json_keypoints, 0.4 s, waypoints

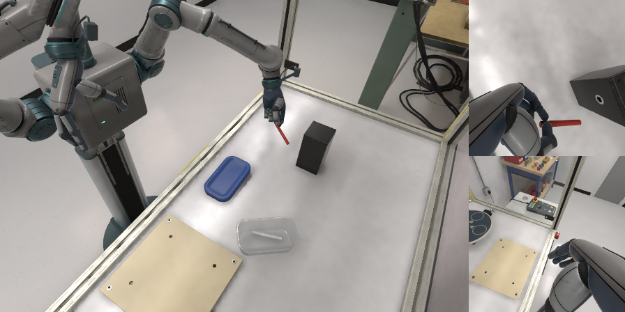R 437 -177 1307, 35 31 -88, 2 -94 -33, 93, tips 15 -10 122, 21 103 119, 4 105 123, -13 105 119, -28 101 98. L 581 315 1036, 47 -71 -53, 3 -58 81, 0, tips 17 -38 104, 19 -56 104, 7 -33 73, -8 -29 66, -17 -31 59. Camera 913 -362 1715, -40 53 -75, 78 62 2
{"right": {"points": [395.4, -214.4, 1413.1, 435.9, -123.4, 1325.4, 437.9, -230.3, 1288.5], "thumb": [14.8, -9.7, 122.0], "index": [21.3, 103.4, 119.1], "middle": [3.9, 105.1, 122.9], "ring": [-12.6, 105.4, 119.5], "little": [-28.4, 101.5, 98.4]}, "left": {"points": [524.5, 400.1, 1099.5, 581.6, 309.4, 1044.6, 581.0, 321.1, 1028.4], "thumb": [17.2, -38.0, 103.7], "index": [19.1, -56.1, 104.2], "middle": [6.6, -33.0, 72.9], "ring": [-8.2, -29.4, 65.9], "little": [-17.3, -31.3, 58.6]}}

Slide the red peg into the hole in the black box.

{"right": {"points": [395.3, -214.3, 1413.2, 435.7, -123.2, 1325.6, 437.8, -230.1, 1288.6]}, "left": {"points": [508.7, 392.1, 1093.9, 582.1, 310.2, 1045.0, 581.8, 322.0, 1028.8], "thumb": [17.5, -42.2, 101.2], "index": [20.0, -51.3, 101.5], "middle": [6.5, -33.1, 73.0], "ring": [-8.7, -29.7, 64.2], "little": [-16.6, -31.4, 59.6]}}
